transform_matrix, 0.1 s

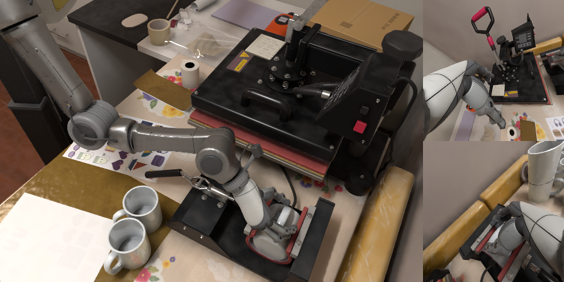R 745 -529 155, 77 25 -59, 10 -96 -28, 48, tips 14 23 134, 25 85 135, 7 88 136, -11 47 129. L 484 -65 583, 0 0 -100, -100 0 0, 104, tips 9 10 133, 25 -112 135, 6 -113 135, -11 -113 131. Camera 584 -931 886, -4 65 -76, 100 6 0
right matrix: 0.629 0.096 0.771 0.745 -0.158 -0.956 0.248 -0.529 0.761 -0.278 -0.586 0.155; gripper: 0.048; thumb: 0.014 0.023 0.134; index: 0.025 0.085 0.135; middle: 0.007 0.088 0.136; ring: -0.011 0.047 0.129
left matrix: 0.001 -1.000 -0.002 0.484 -1.000 -0.001 0.001 -0.065 -0.001 0.002 -1.000 0.583; gripper: 0.104; thumb: 0.009 0.010 0.133; index: 0.025 -0.112 0.135; middle: 0.006 -0.113 0.135; ring: -0.011 -0.113 0.131

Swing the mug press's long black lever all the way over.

right matrix: 0.629 0.096 0.771 0.740 -0.158 -0.956 0.249 -0.529 0.761 -0.279 -0.586 0.157; ring: -0.011 0.048 0.129
left matrix: 0.001 -1.000 -0.001 0.484 -1.000 -0.001 0.000 -0.065 0.000 0.001 -1.000 0.583
